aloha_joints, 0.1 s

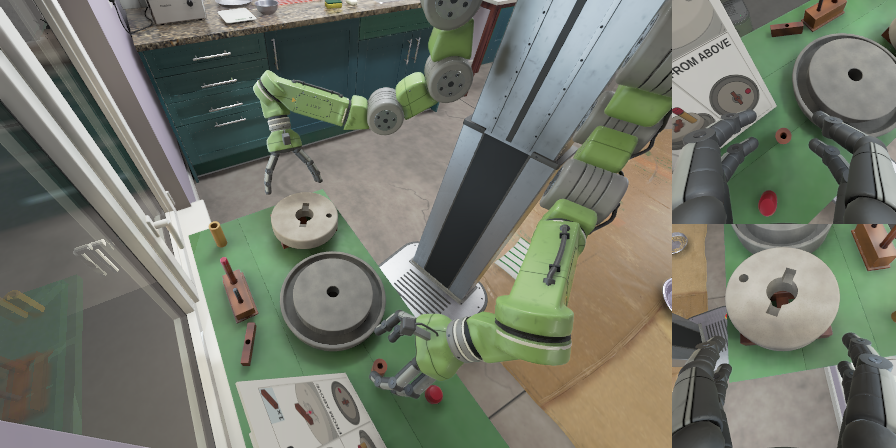R joints 45 -15 55 64 103 -157 56, 412 -345 84, 20 54 -82, 94 -35 0, 126, tips 18 -74 147, 18 74 147, -18 74 147, -18 -74 147. L joints 11 -27 86 38 61 -95 56, 563 158 108, 38 -46 -80, -78 -63 0, 62, tips 18 39 147, 18 -39 147, -18 -39 147, -18 39 147. Torso joints 729. Base. Camera 749 223 672, -43 -48 -76, -76 65 1
[0.195, -0.467, 1.498, 0.663, 1.066, -1.664, 0.972, 0.49, 0.018, 0.039, 0.147, 0.018, -0.039, 0.147, -0.018, -0.039, 0.147, -0.018, 0.039, 0.147, 0.790, -0.260, 0.963, 1.124, 1.804, -2.739, 0.975, 1.00, 0.018, -0.074, 0.147, 0.018, 0.074, 0.147, -0.018, 0.074, 0.147, -0.018, -0.074, 0.147, 0.729, 0.000, 0.000, 0.000]

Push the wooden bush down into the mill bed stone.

[0.196, -0.473, 1.511, 0.669, 1.071, -1.678, 0.985, 0.49, 0.018, 0.039, 0.147, 0.018, -0.039, 0.147, -0.018, -0.039, 0.147, -0.018, 0.039, 0.147, 0.790, -0.273, 0.991, 1.115, 1.821, -2.756, 0.995, 1.00, 0.018, -0.074, 0.147, 0.018, 0.074, 0.147, -0.018, 0.074, 0.147, -0.018, -0.074, 0.147, 0.702, 0.000, 0.000, 0.000]
